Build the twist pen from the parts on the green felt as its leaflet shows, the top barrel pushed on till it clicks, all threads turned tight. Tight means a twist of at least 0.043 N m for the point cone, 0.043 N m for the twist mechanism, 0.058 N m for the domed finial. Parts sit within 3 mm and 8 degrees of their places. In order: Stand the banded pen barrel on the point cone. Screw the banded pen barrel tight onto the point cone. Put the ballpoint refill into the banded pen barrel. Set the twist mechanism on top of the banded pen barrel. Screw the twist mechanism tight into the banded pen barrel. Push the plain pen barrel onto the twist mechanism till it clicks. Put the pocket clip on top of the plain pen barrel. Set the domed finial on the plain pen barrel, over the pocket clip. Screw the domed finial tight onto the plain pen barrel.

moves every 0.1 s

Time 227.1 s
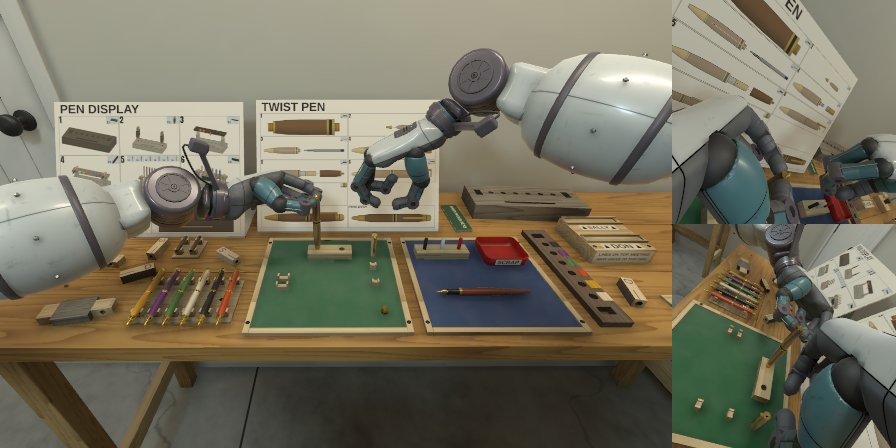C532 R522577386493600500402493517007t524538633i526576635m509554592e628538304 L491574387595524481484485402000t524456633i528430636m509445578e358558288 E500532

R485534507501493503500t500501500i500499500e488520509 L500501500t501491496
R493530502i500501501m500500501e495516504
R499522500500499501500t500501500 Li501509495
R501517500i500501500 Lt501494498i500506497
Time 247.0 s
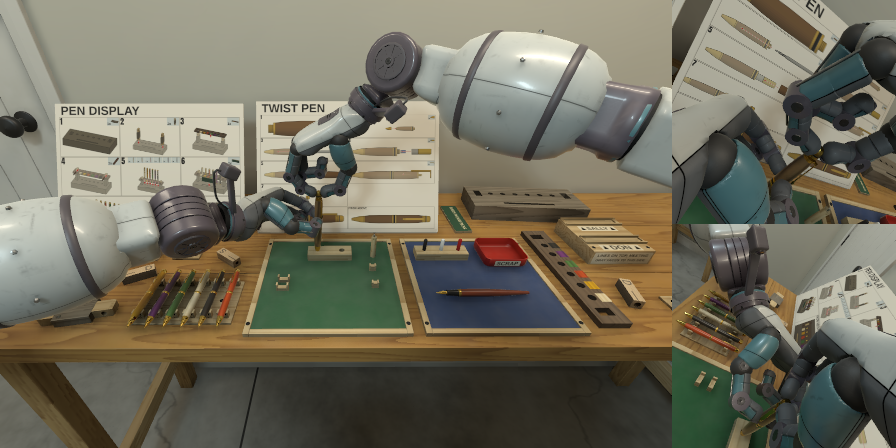C532 R492570388495600504402494517000t524544633i528570635m509555582e608532316 L492585387590542509514491401000t524457633i527429636m509445579e356560286 E500532

R502501500500532500500
R502501500501536500500m500501498
R501501500501537500500m500500498e508466489
R501501500501537500500 Lt505481491i505522483
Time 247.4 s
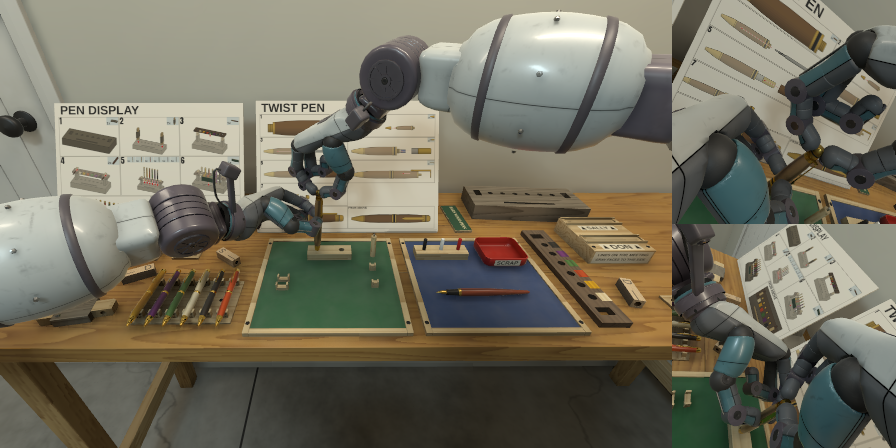C532 R493570388497600506421494561000t524544633i527570635m509556579e613520312 L492585388590543509514491401000t524457633i527429636m509445579e356560286 E500532

R500501500500537500500e496489500
R500501500500538500500e490501506
R501501500500540500500
R501501500500544499500
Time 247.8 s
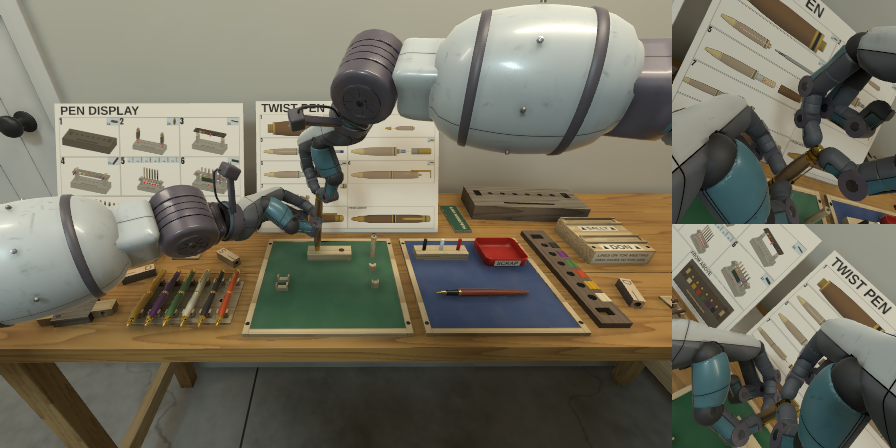C532 R493570387499600505457495590000t524544633i527570635m509556579e610516313 L492585388590543509514491401000t525457633i527429636m509445579e356559286 E500532

R500501499499548499500e463479513
R499501499498553500500
R500500499499557500500e446482517
R500501499499560500500
